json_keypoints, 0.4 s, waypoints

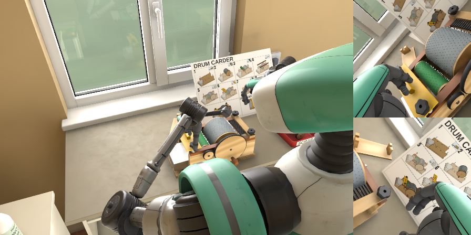R 597 -236 1013, -1 0 -100, 90 44 -1, 36, tips 15 22 125, 24 72 125, 6 73 125, -10 40 66, -21 39 60. L 475 73 1016, 0 3 -100, -97 26 1, 75, tips 15 2 125, 20 -98 126, 4 -77 122, -10 -40 66, -21 -39 60. Base. Camera -215 331 1655, 77 -22 -59, -31 -95 -5
{"right": {"points": [598.3, -235.8, 1133.0, 571.6, -247.9, 1013.3, 621.8, -223.6, 1012.6], "thumb": [15.2, 21.6, 124.7], "index": [23.8, 72.0, 125.2], "middle": [6.3, 72.7, 125.3], "ring": [-9.6, 39.9, 65.9], "little": [-20.9, 38.7, 59.7]}, "left": {"points": [475.1, 69.8, 1136.1, 429.5, 85.8, 1016.4, 521.3, 61.1, 1015.9], "thumb": [15.2, 2.3, 125.2], "index": [20.1, -98.4, 125.8], "middle": [4.4, -77.2, 122.2], "ring": [-9.7, -40.2, 66.0], "little": [-21.0, -39.1, 59.5]}, "base": [0.0, 0.0, 0.000]}

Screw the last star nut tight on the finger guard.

{"right": {"points": [598.1, -235.7, 1132.8, 571.3, -247.9, 1013.2, 621.7, -223.5, 1012.5], "thumb": [15.2, 21.7, 124.7], "index": [23.8, 72.3, 125.4], "middle": [6.9, 72.9, 125.5], "ring": [-9.7, 39.8, 65.8], "little": [-20.7, 38.7, 59.8]}, "left": {"points": [474.9, 69.8, 1135.8, 419.2, 88.6, 1016.2, 531.2, 58.4, 1015.6], "thumb": [14.7, 11.4, 123.3], "index": [24.0, -105.7, 124.2], "middle": [6.4, -105.2, 125.2], "ring": [-9.7, -40.2, 66.2], "little": [-20.7, -39.1, 59.6]}, "base": [-0.1, -0.1, 0.000]}
